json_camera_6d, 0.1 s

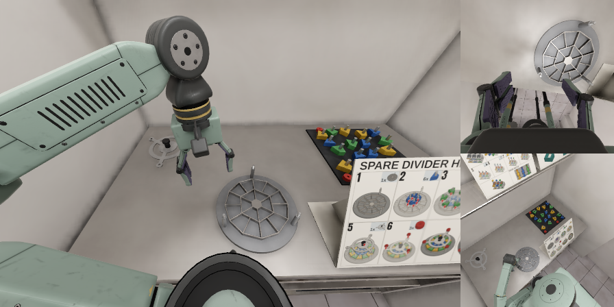R -51 42 372, 9 76 65, 97 -21 12, 89. Base. Camera 508, 0 -73 -68
{"arm": {"position": [-0.051, 0.042, 0.372], "rotation": [-0.226, -0.618, 0.753, 0.970, -0.214, 0.116], "gripper": 0.089}, "base": [0.000, 0.000, 0.000]}

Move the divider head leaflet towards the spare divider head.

{"arm": {"position": [-0.014, 0.031, 0.368], "rotation": [-0.360, -0.533, 0.765, 0.918, -0.350, 0.188], "gripper": 0.050}, "base": [0.000, 0.000, 0.000]}
